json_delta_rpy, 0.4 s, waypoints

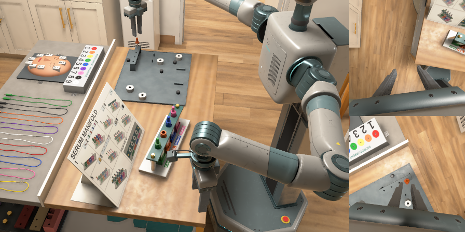R 612 -664 158, 0 0 -100, -80 -60 0, 28. L 554 518 278, 0 0 -100, 0 -100 0, 71. Base. Camera 754 1086 1181, -15 -71 -69, -98 19 2

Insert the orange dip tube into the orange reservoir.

{"right": {"position": {"x": 2.3, "y": -2.5, "z": -44.9}, "rotation": {"roll": 0.0, "pitch": 0.1, "yaw": -0.2}}, "left": {"position": {"x": 0.1, "y": 0.0, "z": 0.0}}, "base": {"forward": 0.1, "left": 0.0, "turn_left": 0.0}}
